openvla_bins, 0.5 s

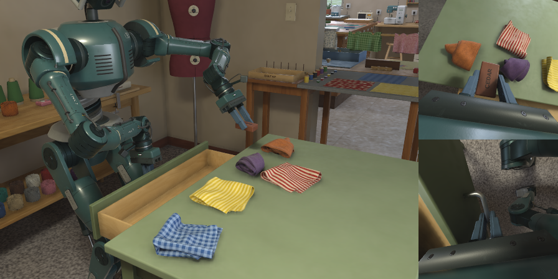R -212 148 1457, 16 95 25, -82 -1 57, 10. L 129 -54 1400, 55 84 -6, -55 30 -78, 39. Base. Camera 1362, -2 -94 -35

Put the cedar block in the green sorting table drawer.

111 124 139 132 126 134 1 128 128 128 128 128 128 71 128 128 128
